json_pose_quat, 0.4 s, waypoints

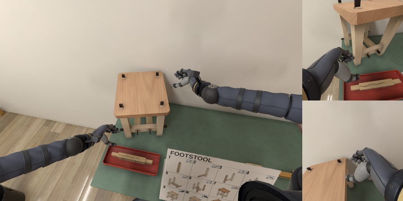R 619 -239 353, 53 61 -59, 82 -54 18, 54, tips 15 12 124, 21 80 125, 4 81 125, -12 82 122, -28 84 109. L 472 104 144, -9 -53 -84, -98 22 -3, 54, tips 15 -12 124, 21 -81 125, 4 -81 126, -13 -82 122, -27 -84 109. Base. Head -11 51. Camera 125 -16 835, 62 -13 -77, -20 -98 0
{"right": {"position": [0.619, -0.239, 0.353], "rotation": [0.142, -0.766, -0.457, -0.430], "gripper": 0.054, "thumb": [0.015, 0.012, 0.124], "index": [0.021, 0.080, 0.125], "middle": [0.004, 0.081, 0.125], "ring": [-0.012, 0.082, 0.122], "little": [-0.028, 0.084, 0.109]}, "left": {"position": [0.472, 0.104, 0.144], "rotation": [0.211, 0.598, -0.750, 0.187], "gripper": 0.054, "thumb": [0.015, -0.012, 0.124], "index": [0.021, -0.081, 0.125], "middle": [0.004, -0.081, 0.126], "ring": [-0.013, -0.082, 0.122], "little": [-0.027, -0.084, 0.109]}, "base": [0.000, 0.000, 0.000], "head": [-0.200, 0.886]}

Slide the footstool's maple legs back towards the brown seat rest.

{"right": {"position": [0.630, -0.263, 0.276], "rotation": [0.183, -0.778, -0.458, -0.389], "gripper": 0.053, "thumb": [0.015, 0.013, 0.124], "index": [0.021, 0.081, 0.125], "middle": [0.003, 0.081, 0.125], "little": [-0.028, 0.085, 0.109]}, "left": {"position": [0.530, 0.101, 0.179], "rotation": [0.279, 0.600, -0.703, 0.260], "middle": [0.004, -0.081, 0.125], "little": [-0.027, -0.084, 0.110]}, "head": [-0.198, 0.886]}
